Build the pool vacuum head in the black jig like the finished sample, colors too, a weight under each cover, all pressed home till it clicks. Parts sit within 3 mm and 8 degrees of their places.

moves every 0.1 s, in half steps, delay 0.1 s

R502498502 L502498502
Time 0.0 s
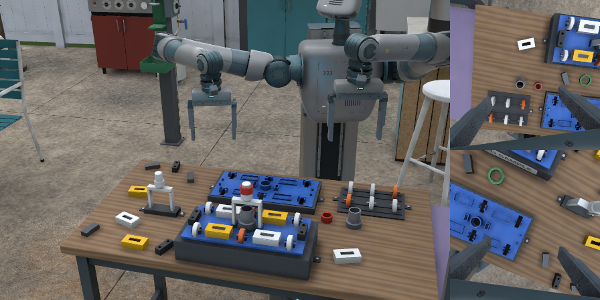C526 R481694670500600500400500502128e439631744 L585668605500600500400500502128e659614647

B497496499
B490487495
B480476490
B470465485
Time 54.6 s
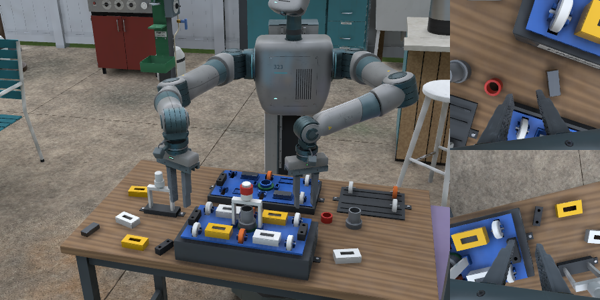C526 R450713594500600501422499562040e440655678 L547736623500600500402500481044e622648653

L507494505500500502500 B512473501
B505489500
hold
hold
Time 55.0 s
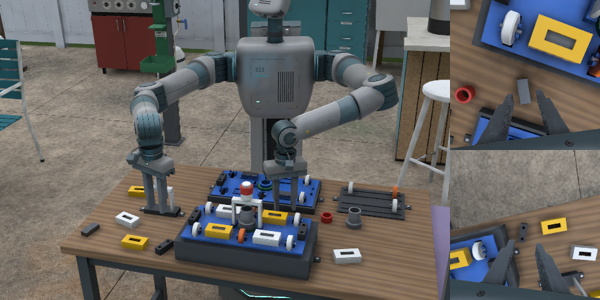C526 R440713591500600500422500562040e432654676 L537736620500600500402500481044e616648651

hold
hold
hold
hold
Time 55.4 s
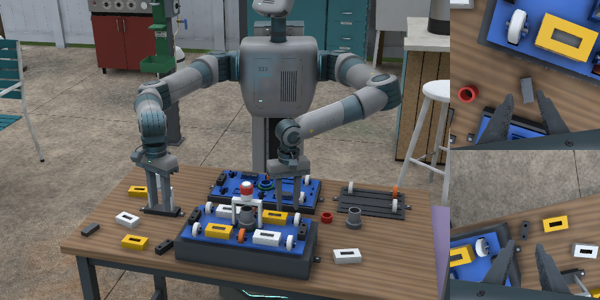C526 R441712591500600500422499562040e433655676 L538736621500600500402500481044e616648651

hold
hold
hold
hold
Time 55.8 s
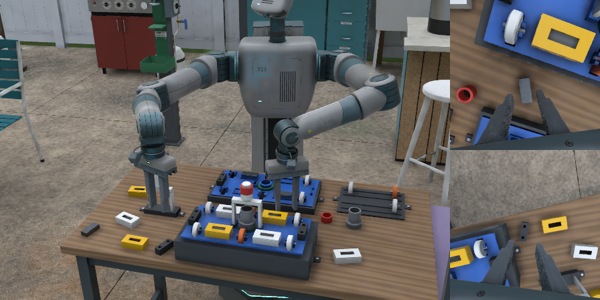C526 R441712591500600500422500562040e432655676 L538736621500600500402500481044e616648651

hold
L500510502
L498522502
L498534502
L500538502
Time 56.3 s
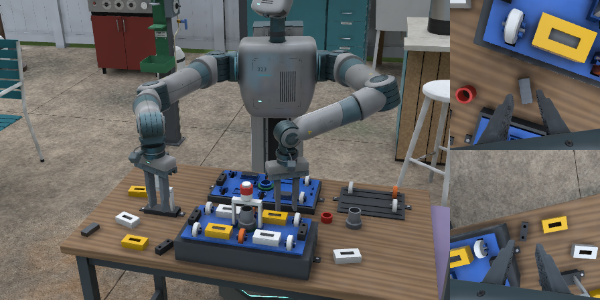C526 R441712591500600500422500562040e432655676 L538738621500600500402500481044e615650651

L502540502
L502538502
L502532502
L502526502
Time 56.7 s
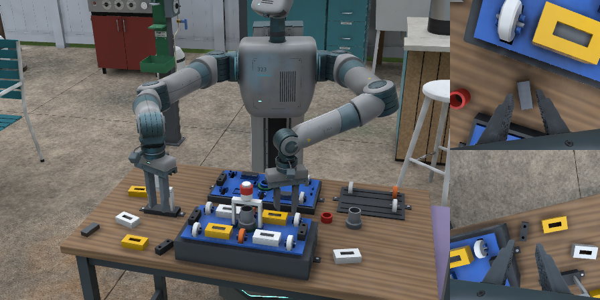C526 R441712591500600500422500562040e432655676 L538745621500600500402500481044e615654651

L502516502
hold
hold
hold
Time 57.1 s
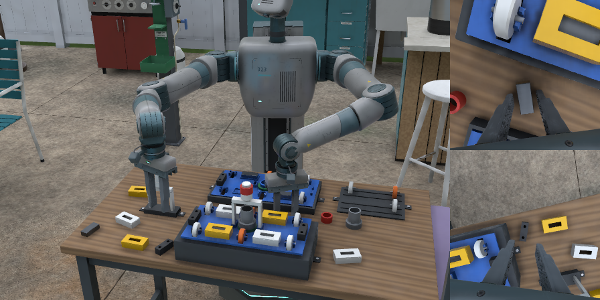C526 R441712591500600500422500562040e432655676 L538747621500600500402500481044e614656650

L502498502500500500460
L502498502500500500460
L502498502500500500474
hold
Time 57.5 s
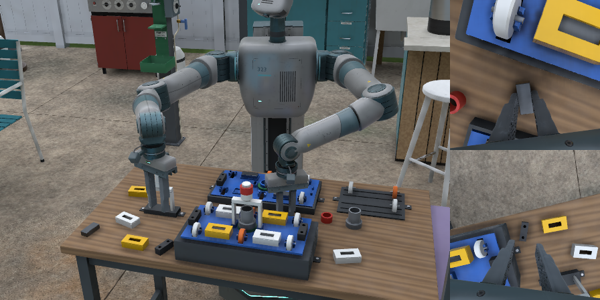C526 R441712591500600500422500562040e432655676 L538747621500600500402500481025e614656650

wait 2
L502484502
L502468502500502500500
L501452506500514500500e502470502
L502448511500528500500
L504450521500538500500
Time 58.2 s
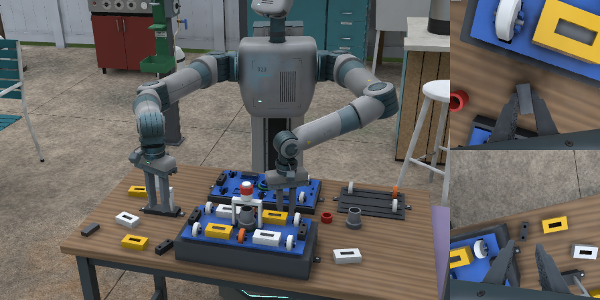C526 R441712591500600500422499562040e432655676 L538743621500600500401500485025e615652651

L505452529500544500500
L507458540500546500500
L508464544500548500500
L509472550500548500500
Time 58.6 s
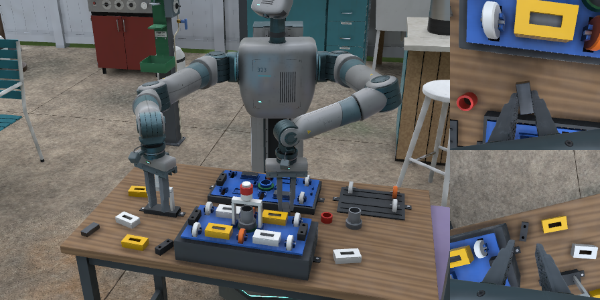C526 R441712591500600500422500562040e432655676 L538736626500600500400500510025e618648652

L509476552500548500500
L510480555500548500500
L510482555500548500500e514492503
L510486557502548500500e514492503
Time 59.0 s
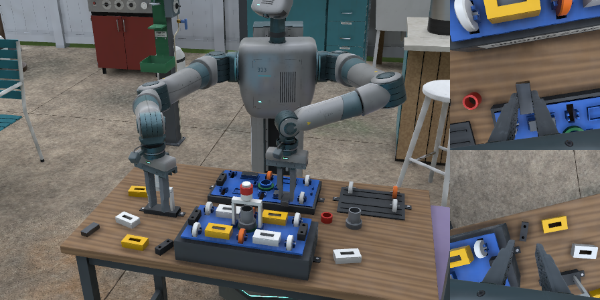C526 R441712591500600500422500562040e432655676 L540732634500600499407500537025e622646652

L508488556502548500500e512492502
L508490556500548500500e508492503
L510490557500548500500
L510492557500548500500
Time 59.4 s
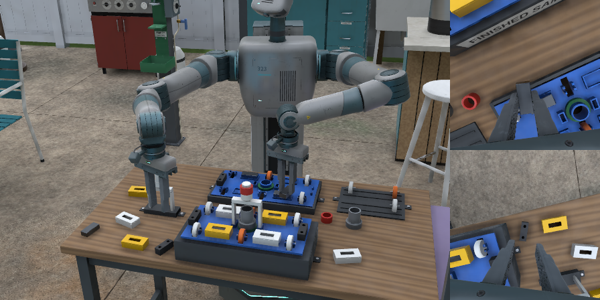C526 R441712591500600500422499562040e432655676 L541731643500600500421500561025e624644653

L510492557500548500500
L510494557500548500500
L510494557500548500500
L508496556502548498500
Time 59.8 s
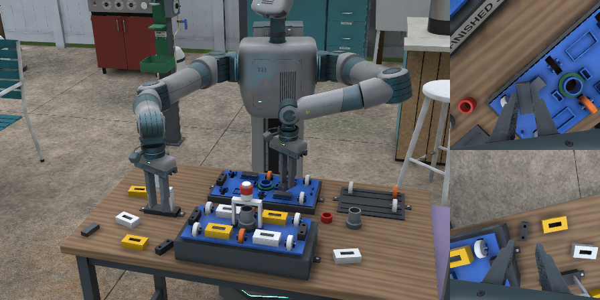C526 R441712591500600500422500562040e432655676 L542730652499600499441500581025e626644653

L508496556502548498500
L508498558500548500500
L510498559500548500500e500498500
L510500559500548500500e498496500
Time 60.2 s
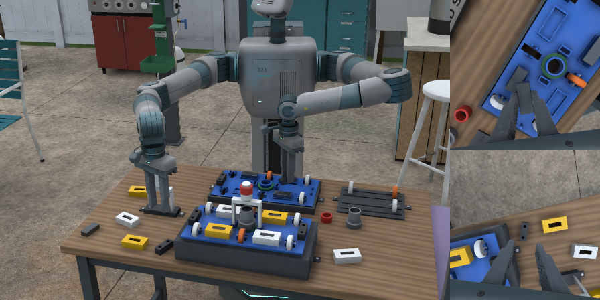C526 R441712591500600500422499562040e433655675 L544730661500600500465500594025e626644653

L510500557500548500500
L510504557500548500500
L508508554500548500500
L509514552502548500500
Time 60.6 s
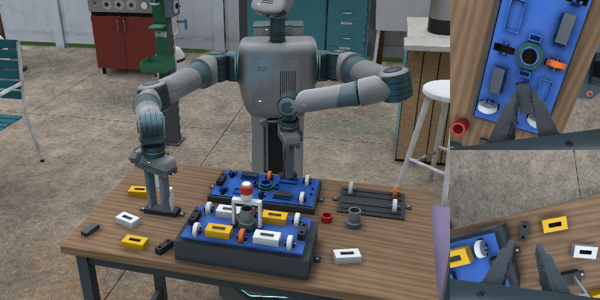C526 R441712591500600500422499562040e432655676 L545731672500600500496500600025e626643653

L507520548502548500500
L507524538502546500500
L505524525500540500500
L503516515500528500500
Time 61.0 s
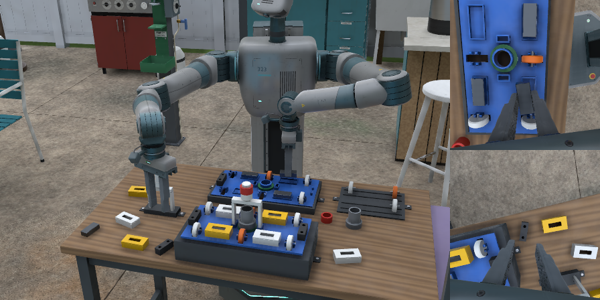C526 R441712591500600500422499562040e433655675 L546734678500600500520500598025e624647653

hold
hold
hold
hold
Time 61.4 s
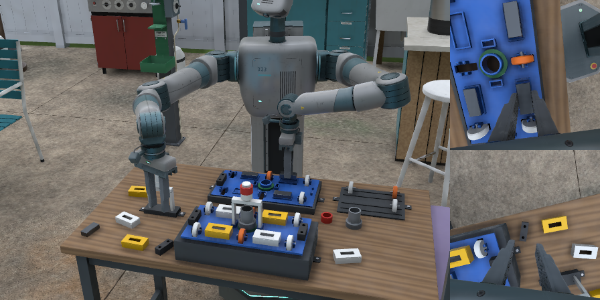C526 R441712591500600500422499562040e433655675 L546736679500600501529499596025e624648652

R503524505 L502506500
R506556503 L502516500
R506596503 L502522502
R506620503 L500520502
R504626503 L500516502
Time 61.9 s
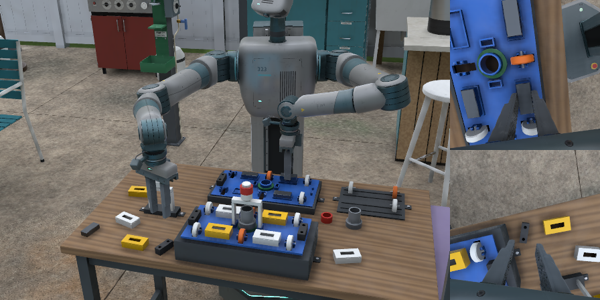C526 R442722591500600500422499562040e432661676 L546739679500600501528499596025e624650652

R501620504 L502512502
R501598504
R501576504
R502552502498500500500
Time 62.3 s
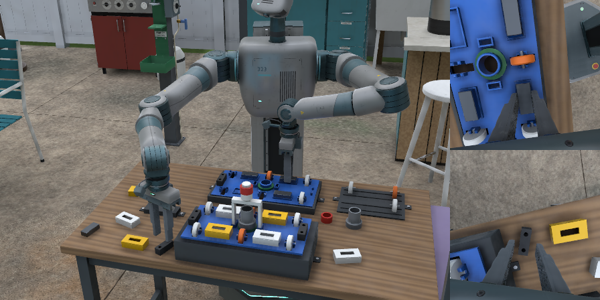C526 R442742591500600501422499562040e433671676 L546740679500600500528500596025e624651652

R502534502
R502518502
hold
hold
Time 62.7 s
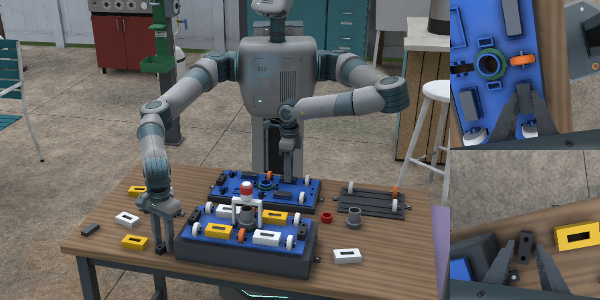C526 R442748591500600500422500562040e433673676 L546740678500600501528500596025e624651652

hold
hold
hold
R504496503
hold
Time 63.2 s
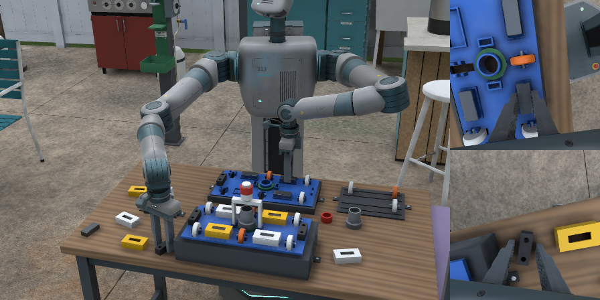C526 R442748591500600500422500562040e433674676 L546740678500600500528500596025e624651652

hold
R503496505 L502498502
hold
hold
hold
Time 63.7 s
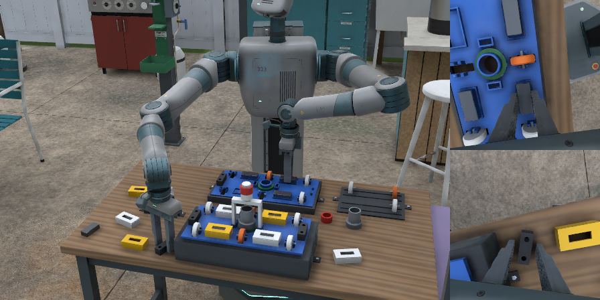C526 R442748591500600500422500562040e433674676 L546740678500600501528499596025e624651652

hold
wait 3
R502496502500500500460 L502498502500500500515
hold
hold
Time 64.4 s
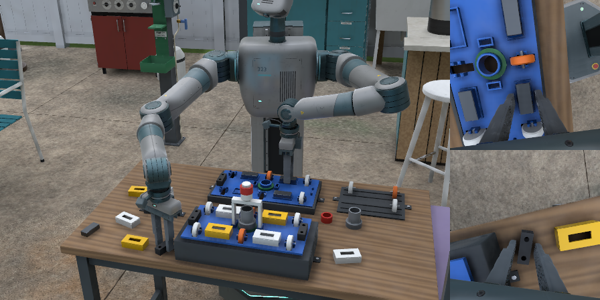C526 R442748591500600500422500562021e433673676 L546740679500600501528499596040e624651652

hold
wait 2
R502482502 L502468502
R502462502 L506442501498498500500
R503426505500496500500 L527434489498486500500
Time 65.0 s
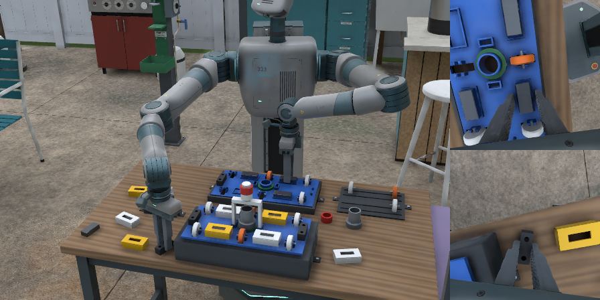C526 R442746591500600500422500562021e433672676 L546736678500600501528499596040e624648652

R509394508500494500500 L553448475500472500500
R516368511500492500500 L578470462500460500500
R526358515500492500500 L592482452500454500500
R536358523500492500500 L599492451500450500500
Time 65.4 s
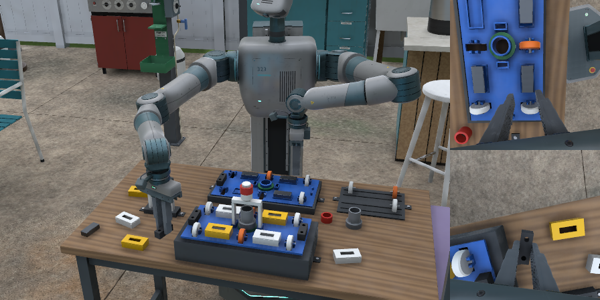C526 R444727592500600500419500559021e430663677 L557730673500600500510500600040e638644657

R548362529500492500500 L599496449500448500500e613502547
R564372538502492500500 L599498449500450500500e606500552
R577382547502492500500 L599498449500450500500
R593398556502492500500 L599498449500450500500
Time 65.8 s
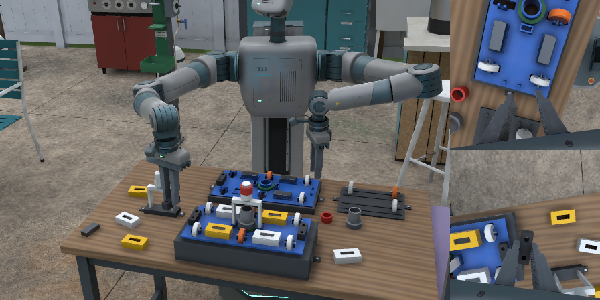C526 R453706597500600499417500555021e428653678 L573729664499600501480499598040e656644665

R605414560500492500500e506446501 L599498449498450498500
R616432566500492498500e506450503 L599498449498450498500
R621448569500492498500e512444500 L599498449498450498500
R625466574502492498500e519460495 L599498449500448500500
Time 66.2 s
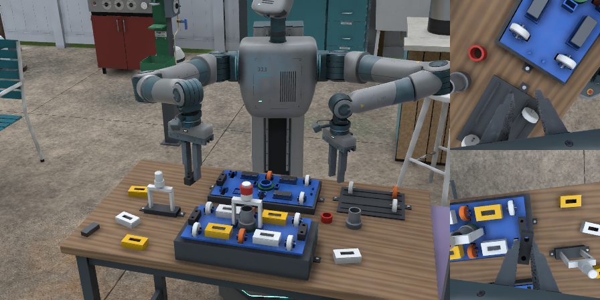C526 R471693607499600499414500551021e428644679 L589729655500600500453499588040e671645675

R629480575502492498500e528470489 L597498449500448500500
R631490575502490498500 L597498449500448500500
R633494575502490498500 L597498449498450498500
R631498575502492498500 L597498449498450498500
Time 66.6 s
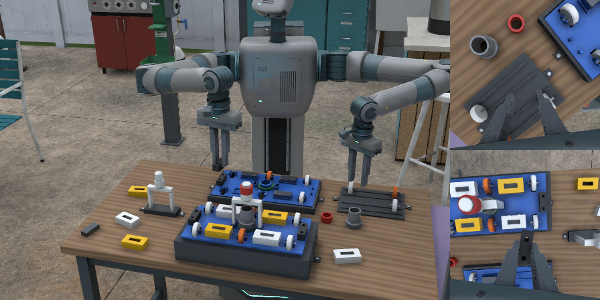C526 R493690619499600499412500547021e433640677 L606729646499600501429499571040e681647684

R631500575502492498500 L597500449498450498500
R629500575500492498500 L597502449500450500500e532508536
R630500577500492498500 L595504450500450500500e523504529
R628498577500492498500 L581506458498452498500
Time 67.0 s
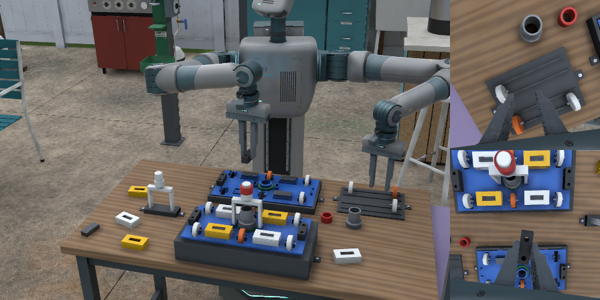C526 R515690631499600499410500543021e442638673 L622730638499600501412499547040e687649691

R629498575500492498500 L563510467498458498500
R627498574500490498500 L538508481498472498500
R627502574500490498500
R627508574500490498500
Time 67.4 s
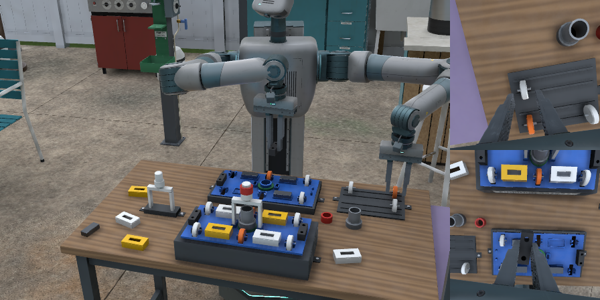C526 R536691643500600499408500538021e456637668 L630732633500600500405499530040e689649693

R625520574500492498500e604498478
R618542568500492500500
R608566563500492500500
R588594553500492500500
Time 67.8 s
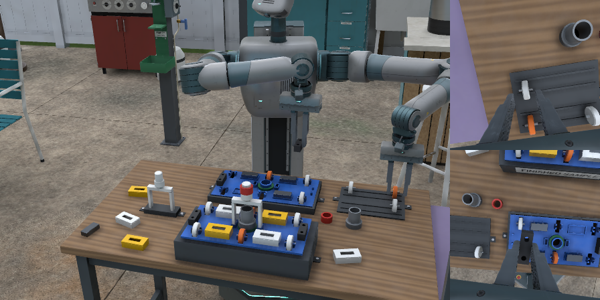C526 R556696654499600500406499534021e473638665 L630732633500600500404500530040e689649693

R568614541500492498500
R542622528500492498500
R523618517500492498500
R508606510
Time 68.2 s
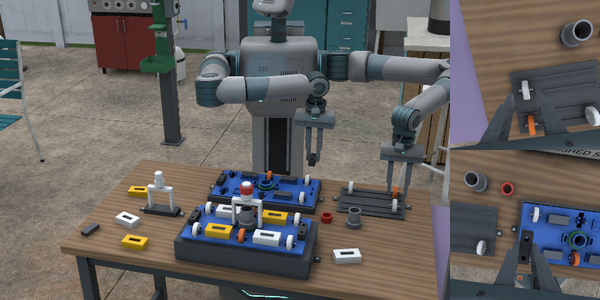C526 R566716659499600500404499529021e481649663 L630732633500600500404500530040e689649693

R503594507
R499584504
R500576502
R498554502
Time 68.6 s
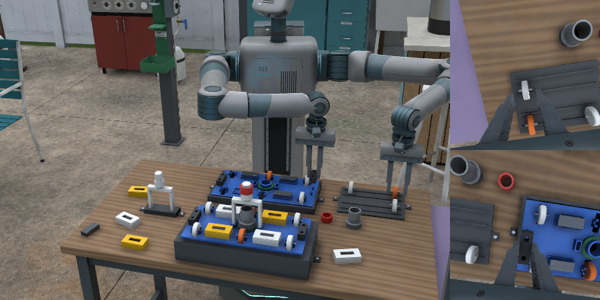C526 R566731660500600500404500528021e481659662 L630732633500600500404500530040e689649693

hold
hold
hold
hold
hold
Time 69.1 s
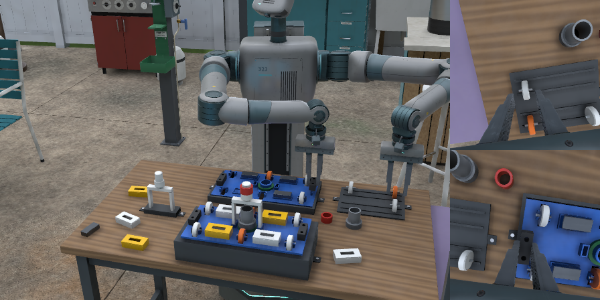C526 R566735660500600500404500528021e481661662 L630732633500600500404500530040e689649693

R498498502
R496498501 L495498503
R494500501 L493498503
hold
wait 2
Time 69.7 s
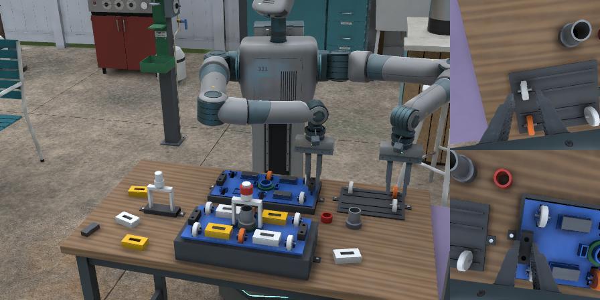C526 R566735659500600500404500528021e481661662 L630732633500600500404500530040e689649693

R500498502
hold
L500502502500498500500
R497502504 L500512502500494500500
R497508504 L502524502
R497514504 L500532502
R499520504 L500534502500498500500
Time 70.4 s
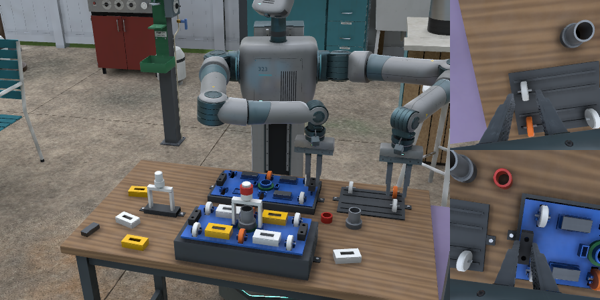C526 R566736660500600500404500528021e481662662 L630734633500600500404500527040e688651693

R499526504 L498530502
R500532502 L500522502
R498536502
R498530502
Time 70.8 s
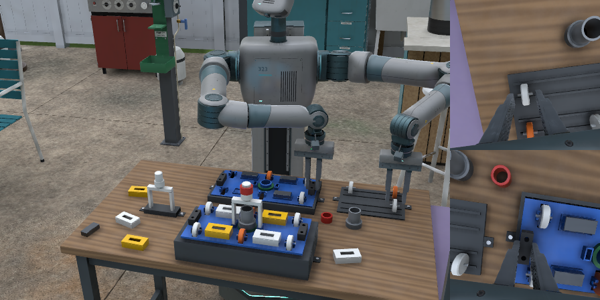C526 R566741660500600500404500528021e481665663 L630739633500600500404500527040e688653692

R500526502
R500518502
R500504502
R499496504
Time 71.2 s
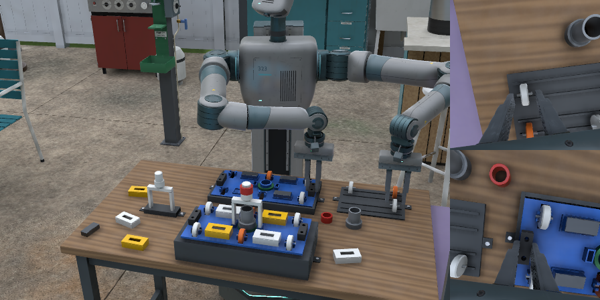C526 R565741660500600500404500528021e481665663 L630740633500600500404500527040e688653692

R499494504
hold
hold
hold
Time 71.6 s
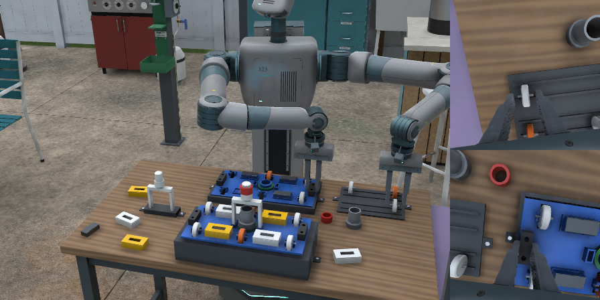C526 R565741660500600501404500528021e481665662 L630740633500600500404500527040e688653692

hold
R500494502 L497498504
R498498502500500500500
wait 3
R498498502500500500538 L498498502500500500460
